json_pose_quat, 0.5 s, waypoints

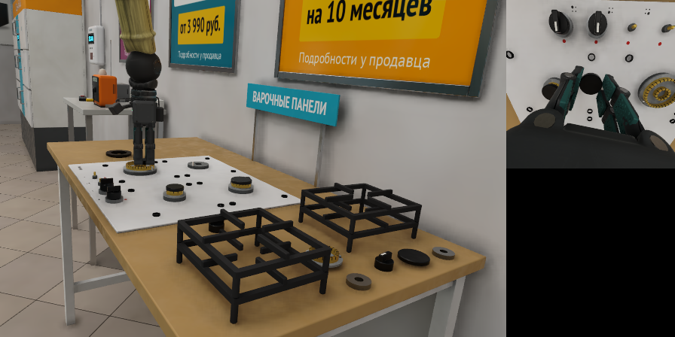R 573 -177 100, 0 -1 -100, 43 90 -1, 35. Base. Camera 69 -1113 344, 68 70 -24, 73 -68 7
{"arm": {"position": [0.573, -0.177, 0.100], "rotation": [0.002, 0.219, 0.976, -0.006], "gripper": 0.035}, "base": [0.000, 0.000, 0.000]}

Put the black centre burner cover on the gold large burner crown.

{"arm": {"position": [0.634, -0.047, 0.081], "rotation": [0.002, 0.219, 0.976, 0.001], "gripper": 0.026}}
